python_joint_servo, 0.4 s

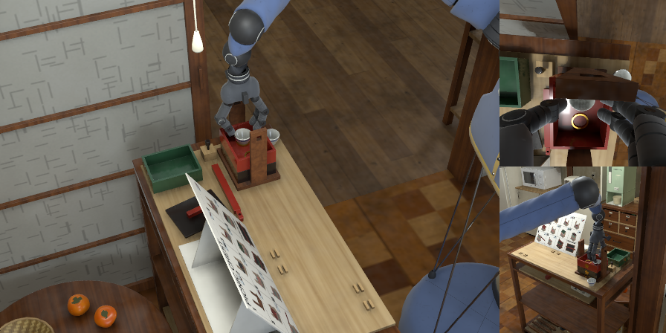R joints 117 35 -128 97 -68 21 -47, 806 -268 142, -4 -1 -100, -97 -26 4, 51, tips 0 -37 176, 15 36 178, -15 36 178. Torso joints 641. Base. Camera 951 1257 1478, -8 -71 -70, -99 12 -1
arm.servo_j([2.048, 0.603, -2.225, 1.689, -1.194, 0.367, -0.813])
arm.gripper.move(0.051)
arm.move_thumb(0.000, -0.037, 0.176)
arm.move_index(0.015, 0.036, 0.178)
arm.move_middle(-0.015, 0.036, 0.178)
torso.move(0.641)
base.move(0.000, 0.000, 0.000)

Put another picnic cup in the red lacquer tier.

arm.servo_j([2.090, 0.602, -2.225, 1.695, -1.217, 0.401, -0.817])
arm.gripper.move(0.069)
arm.move_thumb(0.000, -0.048, 0.176)
arm.move_index(0.015, 0.046, 0.178)
arm.move_middle(-0.015, 0.046, 0.178)
